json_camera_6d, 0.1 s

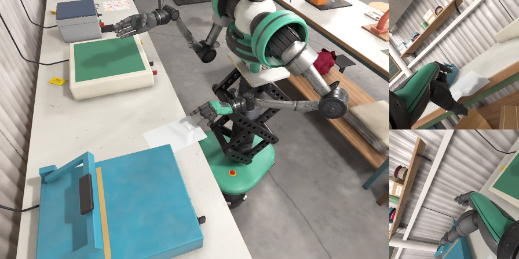R -252 -398 1005, -23 64 -73, -96 -3 27, 96, tips 15 -12 123, 21 106 124, 4 106 125, -13 107 122, -28 104 102. L 28 -46 1138, -70 63 33, 64 36 68, 72, tips 15 13 123, 15 -106 124, 6 -44 74, -10 -40 66, -21 -39 60. Camera 844, 1 -68 -73
{"right": {"position": [-0.252, -0.398, 1.005], "rotation": [-0.151, -0.766, -0.625, -0.962, -0.032, 0.271], "gripper": 0.096, "thumb": [0.015, -0.012, 0.123], "index": [0.021, 0.106, 0.124], "middle": [0.004, 0.106, 0.125], "ring": [-0.013, 0.107, 0.122], "little": [-0.028, 0.104, 0.102]}, "left": {"position": [0.028, -0.046, 1.138], "rotation": [-0.314, -0.685, 0.657, 0.639, 0.359, 0.680], "gripper": 0.072, "thumb": [0.015, 0.013, 0.123], "index": [0.015, -0.106, 0.124], "middle": [0.006, -0.044, 0.074], "ring": [-0.010, -0.040, 0.066], "little": [-0.021, -0.039, 0.060]}}

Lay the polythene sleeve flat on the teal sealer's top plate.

{"right": {"position": [-0.252, -0.398, 1.005], "rotation": [-0.151, -0.766, -0.624, -0.962, -0.032, 0.271], "gripper": 0.096, "thumb": [0.015, -0.012, 0.123], "index": [0.021, 0.106, 0.124], "middle": [0.004, 0.106, 0.125], "ring": [-0.013, 0.107, 0.122], "little": [-0.028, 0.104, 0.102]}, "left": {"position": [0.029, -0.043, 1.142], "rotation": [-0.314, -0.683, 0.659, 0.626, 0.373, 0.685], "gripper": 0.064, "thumb": [0.015, 0.004, 0.124], "index": [0.015, -0.102, 0.125], "middle": [0.006, -0.043, 0.074], "ring": [-0.010, -0.040, 0.066], "little": [-0.021, -0.039, 0.060]}}
